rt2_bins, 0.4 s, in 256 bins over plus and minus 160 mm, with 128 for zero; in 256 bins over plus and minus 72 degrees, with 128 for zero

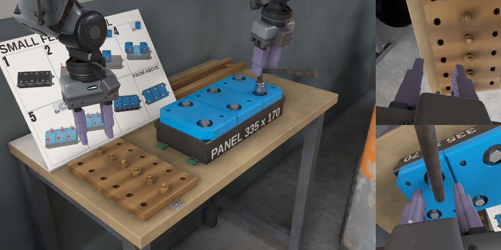R 109 -130 143, 17 -4 -99, 22 98 0, 40. L 205 315 112, 0 0 -100, -34 -94 0, 40. Base. Camera -400 700 511, 60 -64 -48, -74 -68 -1

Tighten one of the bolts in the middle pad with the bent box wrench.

0 126 122 118 128 128 128 255 128 128 128 128 128 128 147 128 128 128
